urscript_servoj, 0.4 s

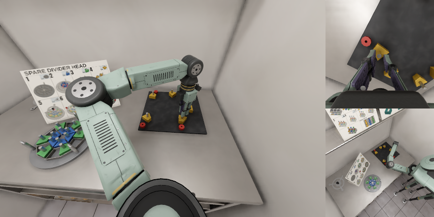R joints -42 108 80 109 69 93 -8, 658 -123 93, 0 0 -100, 88 47 0, 20. Torso joints 593. Base. Camera 239 -2 508, 73 -2 -68, -2 -100 0
servoj([-0.7336, 1.8934, 1.4031, 1.9104, 1.2081, 1.6180, -0.1361])
rq_move(212)
set_torso([0.593])
set_base([0.000, 0.000, 0.0000])

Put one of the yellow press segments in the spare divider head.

servoj([-0.7325, 1.8712, 1.4348, 1.9304, 1.2397, 1.5888, -0.1441])
